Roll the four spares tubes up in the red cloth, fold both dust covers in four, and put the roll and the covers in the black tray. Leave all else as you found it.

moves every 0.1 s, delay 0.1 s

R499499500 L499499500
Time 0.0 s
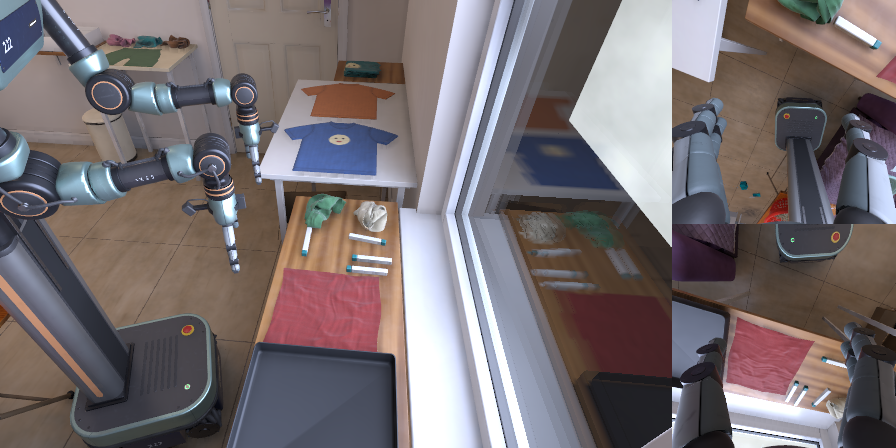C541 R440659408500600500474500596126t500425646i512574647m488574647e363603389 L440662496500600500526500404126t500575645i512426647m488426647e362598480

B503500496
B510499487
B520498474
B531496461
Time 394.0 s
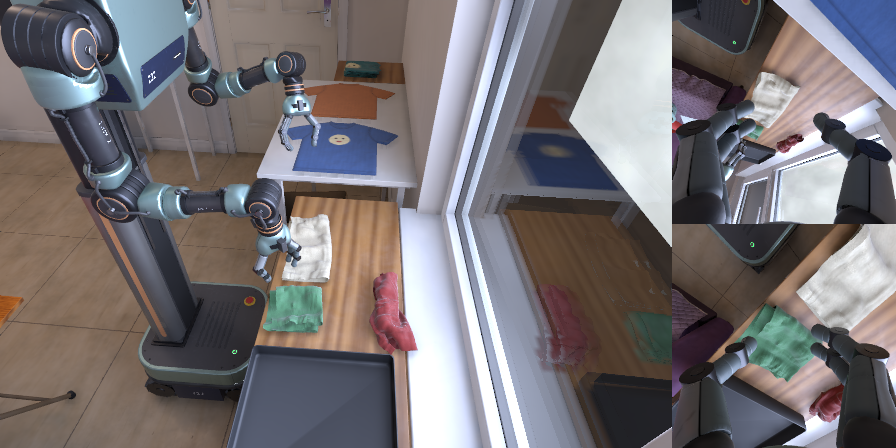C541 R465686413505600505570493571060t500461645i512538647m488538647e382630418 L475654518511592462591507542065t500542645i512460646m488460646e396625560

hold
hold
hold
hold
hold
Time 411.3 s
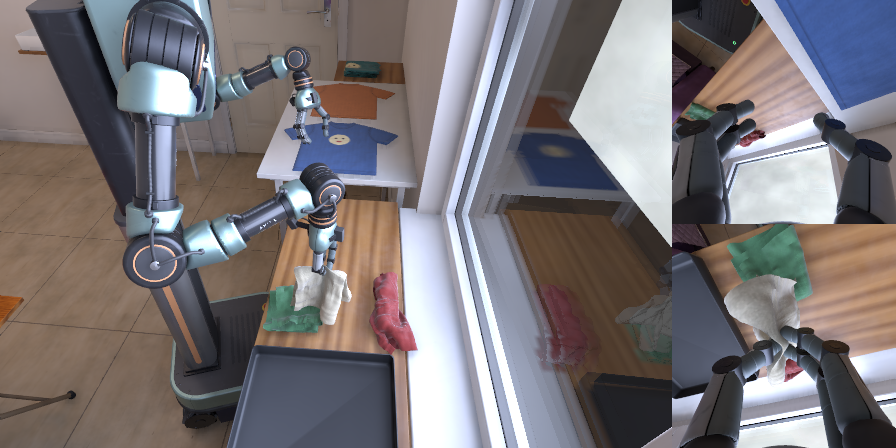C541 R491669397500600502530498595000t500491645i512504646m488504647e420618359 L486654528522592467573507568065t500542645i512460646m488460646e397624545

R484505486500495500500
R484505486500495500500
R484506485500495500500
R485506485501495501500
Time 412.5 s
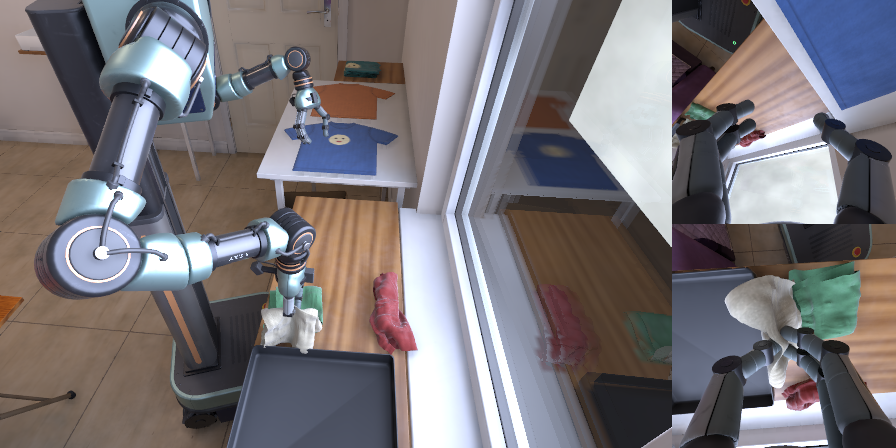C541 R475680375493600505509496599000t500491645i512504646m488504647e427583326 L486654528522592467573507568065t500542645i512460646m488460646e397624545

R498509480502499502500
R498509480
R498508480502500501500
R498508480502500501500
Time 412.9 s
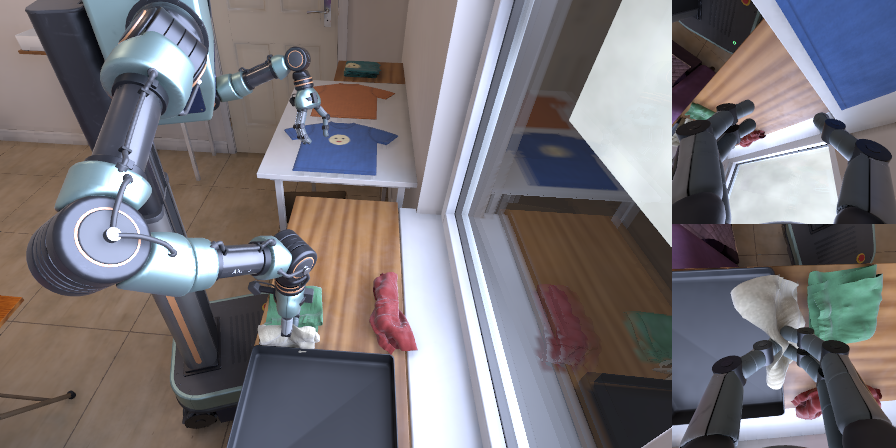C541 R475683367491599507509494599000t500491645i512504646m488504647e433574323 L486654528522592467573507568065t500542645i512460646m488460646e397624545

R498508479502500500500
R498508480502500500500
R498509480502500500500
R498509480503500499500
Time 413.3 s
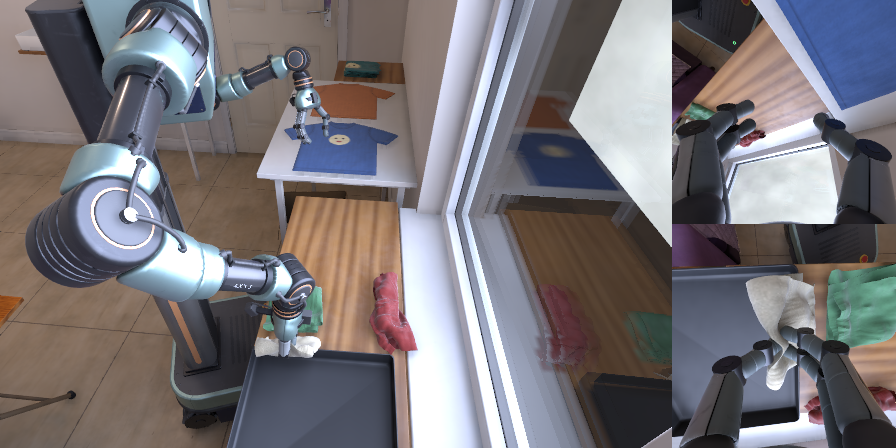C541 R474688357490599511509490599000t500491645i512504646m488504647e437569321 L486654528522592467573507568065t500542645i512460646m488460646e397624545

R497508480503500498500
R498508481502500498500
R498507485502500499500
R498505489
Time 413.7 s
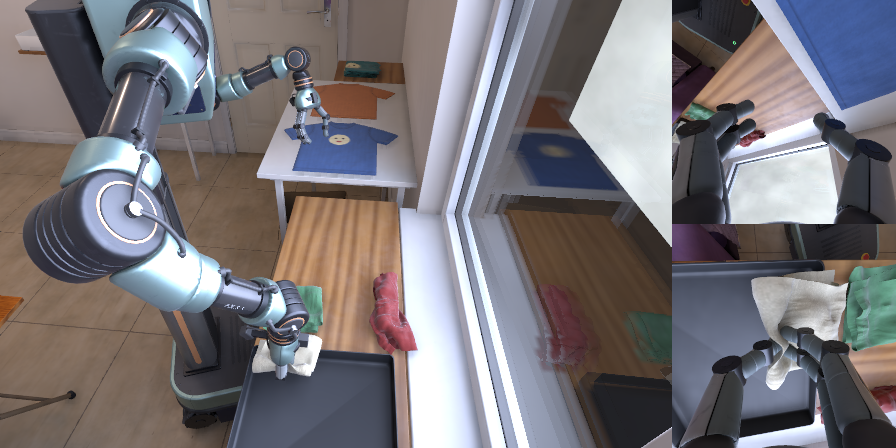C541 R473691350493599515508486599000t500491645i512504646m488504647e437568321 L486654528522592467573507568065t500542645i512460646m488460646e397624545

R499502495
hold
hold
hold
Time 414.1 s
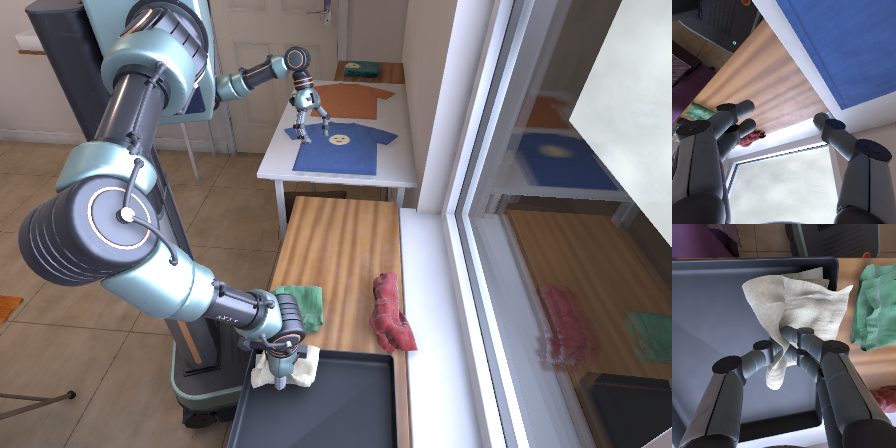C541 R473693348493599516509485599000t500491645i512504646m488504647e436569321 L486654528522592467573507568065t500542645i512460646m488460646e397624545

hold
R499499501501500500500
hold
R499499501
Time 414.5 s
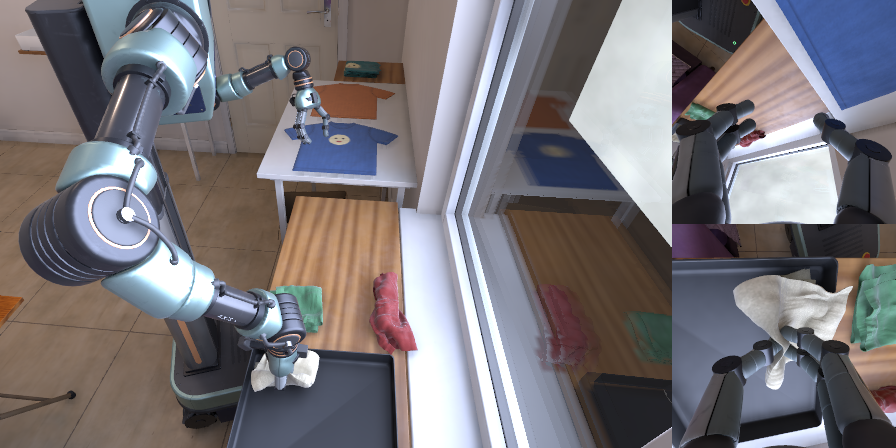C541 R473693348493598516509484598000t500491645i512504646m488504647e436569321 L486654528522592467573507568065t500542645i512460646m488460646e397624545

hold
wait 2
R498500497
R498503492501500499500
R498505487502501499500
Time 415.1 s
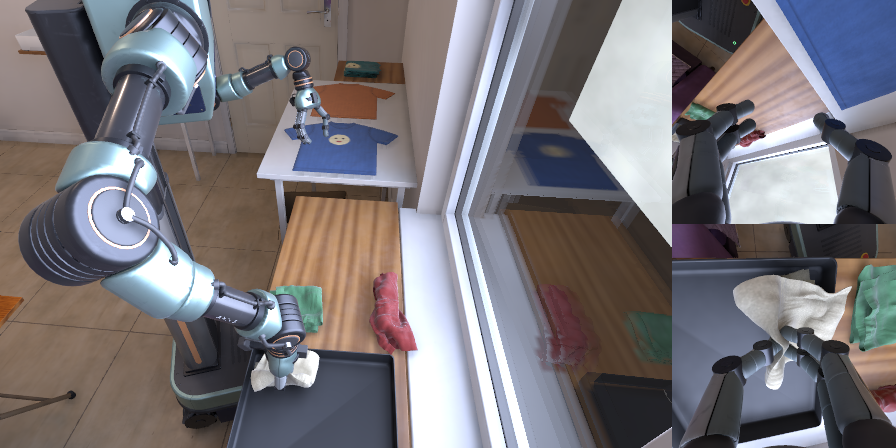C541 R473693347493598517508484598000t500491645i512504646m488504647e436569321 L486654528522592467573507568065t500542645i512460646m488460646e397624545

R499507484502501499500
R498507483502500499500
R498507482
R498507482501500499500
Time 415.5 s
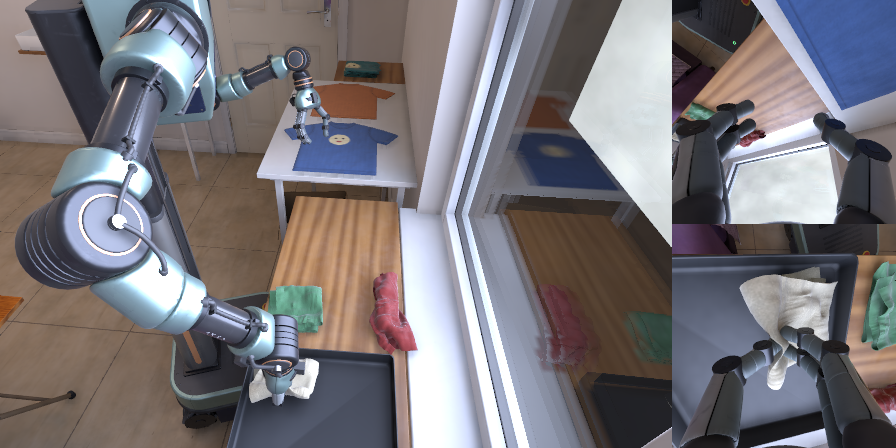C541 R472696340494598520509481598000t500491645i512504646m488504647e432573322 L486654528522592467573507568065t500542645i512460646m488460646e397624545

R498507483
R498506483
R498506482
R498506482500500499500
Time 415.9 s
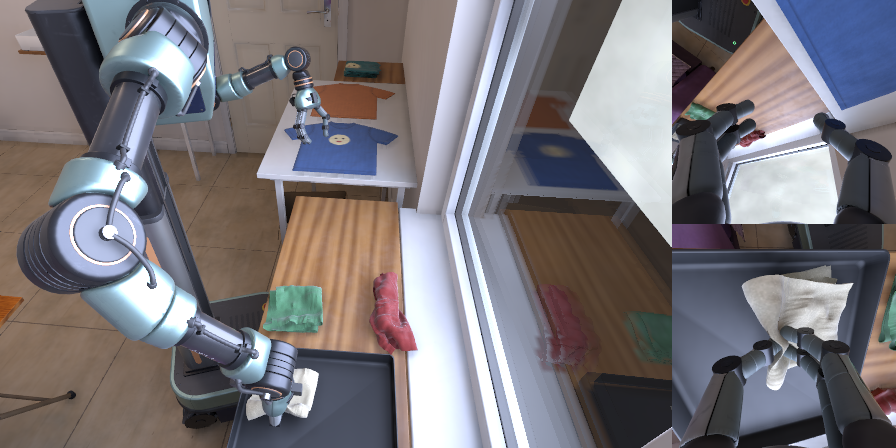C541 R472699332495598521509480598000t500491645i512504646m488504647e429577324 L486654528522592467573507568065t500542645i512460646m488460646e397624545

R498506482
R498505482
R498505482
R498505482
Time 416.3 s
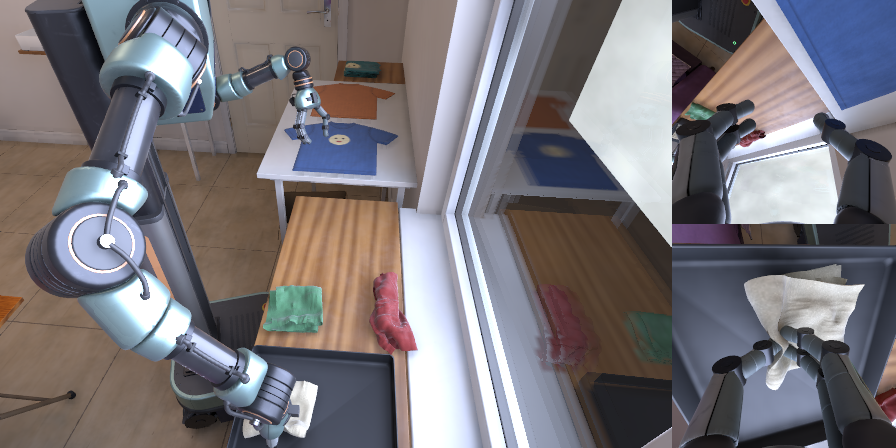C541 R471703323496598521509479597000t500491645i512504646m488504647e428582326 L486654528522592467573507568065t500542645i512460646m488460646e397624545

R498504482500500499500
R498504482
R498504482
R498504482499500499500
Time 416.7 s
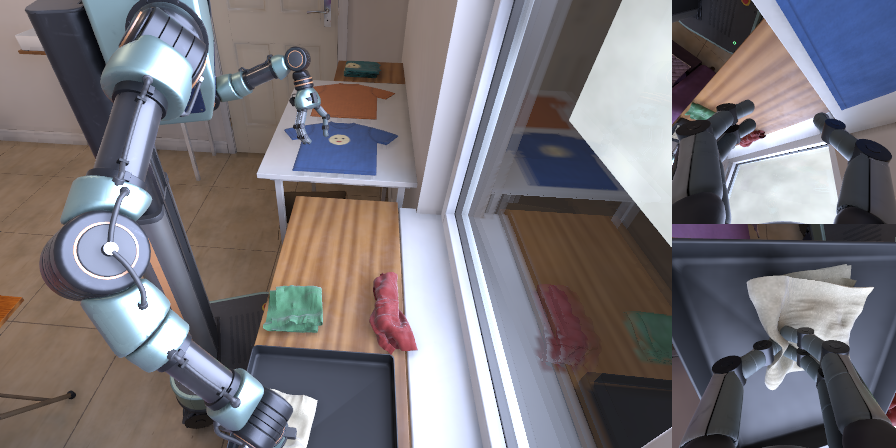C541 R470705316496598521508479597000t500491645i512504646m488504647e428587328 L486654528522592467573507568065t500542645i512460646m488460646e397624545

R498504481
R498503482498500499500
R498503483497500499500
R499502486
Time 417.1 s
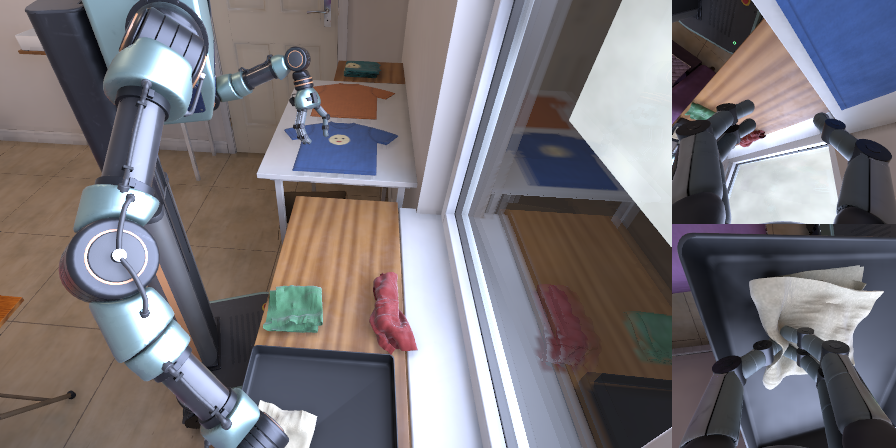C541 R469707307498598519508481598000t500491645i512504646m488504647e430590330 L486654528522592467573507568065t500542645i512460646m488460646e397624545

R499501490
R499500495499501500500
R499500498
hold
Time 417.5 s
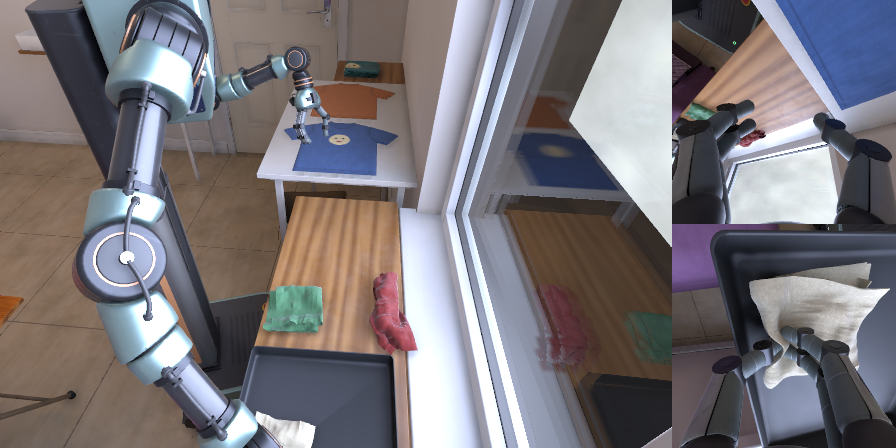C541 R469707304498598518509482598000t500491645i512504646m488504647e431592331 L486654528522592467573507568065t500542645i512460646m488460646e397624545

hold
R499499500i500484491m500481489
Rt500513492i500493495m500491494
R499498501t500493499i500511500m500510499
R500497502t500479501i500523501m500522500
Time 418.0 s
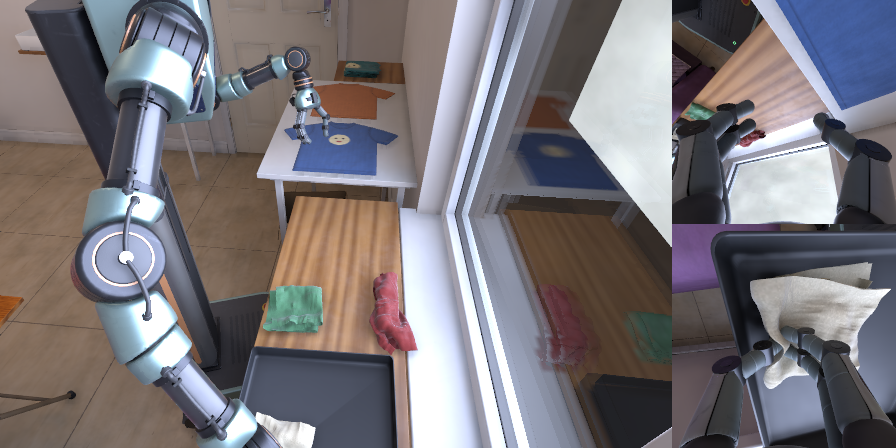C541 R469707304498598518509483598000t500491644i512506645m488506646e430591330 L486654528522592467573507568065t500542645i512460646m488460646e397624545

R500496503499499501500t500476501i500526501m500526500
R499495502t500477501i500518501
R499493502499500501500t500485500i500508500m500509500
R500493502t500490499
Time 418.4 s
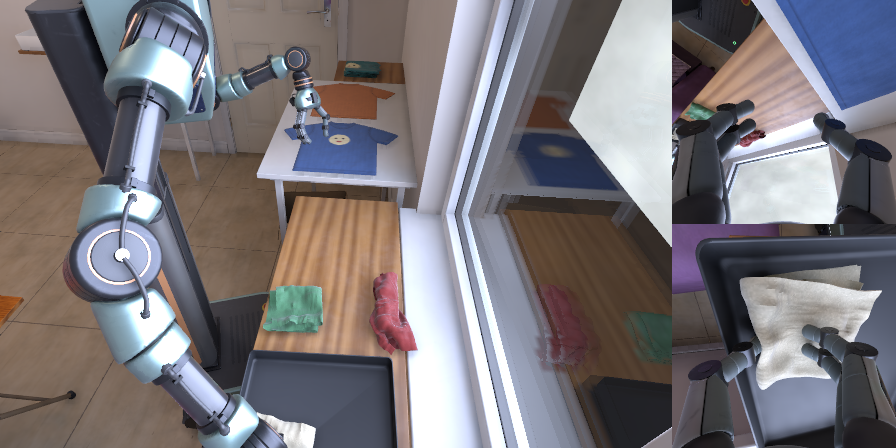C541 R469705305496599516508484598047t500465645i512529647m488530646e430588329 L486654528522592467573507568065t500542645i512460646m488460646e397624545

R500493502500500501500t500498500
R500492502499500501500t500505500
R500491502499500502500t500507501
R499491503499500502500
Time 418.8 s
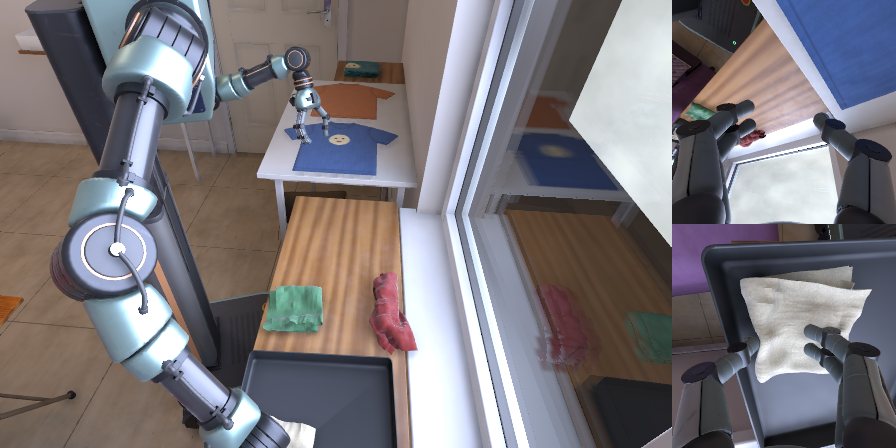C541 R469702305494599515509485599047t500466645i512530647m488530647e430584327 L486654528522592467573507568065t500542645i512460646m488460646e397624545

R499490502499500502500t500503500
R500489502499500502500
R501487502499499502500
R501485503498499502500
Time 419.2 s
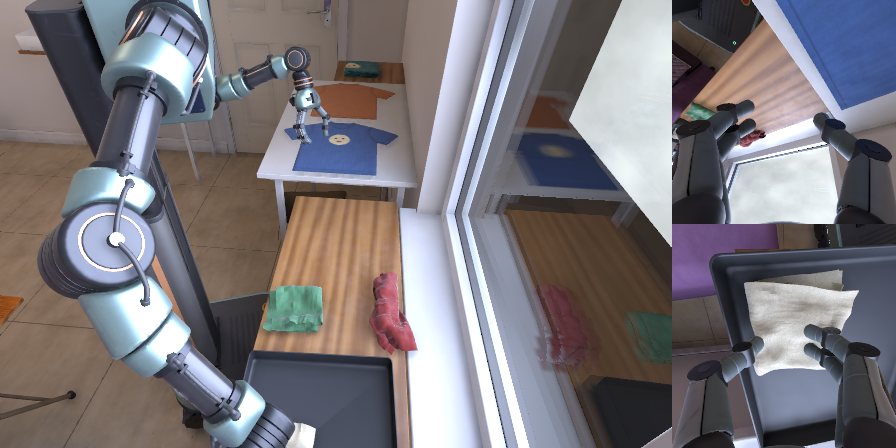C541 R470698306491599514509487599044t500469645i512530647m488530647e432578324 L486654528522592467573507568065t500542645i512460646m488460646e397624545

R501484504498500503500
R502484506498500503500
R503484507498500503500
R502487507499500503500
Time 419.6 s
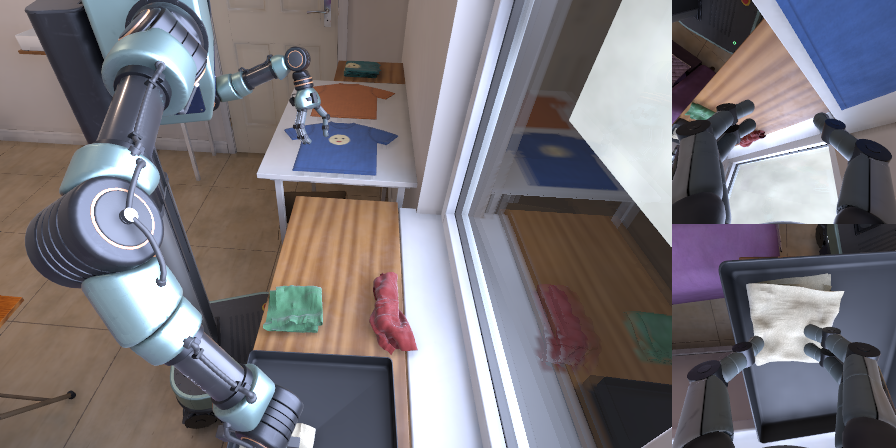C541 R471692308487599510509491599044t500469645i512530647m488530647e440567321 L486654528522592467573507568065t500542645i512460646m488460646e397624545

R500493505
hold
hold
hold
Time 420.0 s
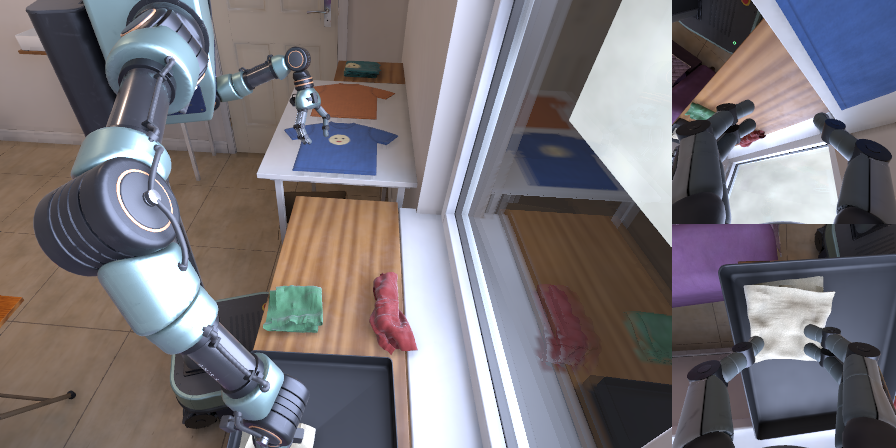C541 R471690309485598510509491599044t500469645i512530647m488530647e443564321 L486654528522592467573507568065t500542645i512460646m488460646e397624545

hold
R505498509499500501500
R510498519498499503500
R514499530498499504500
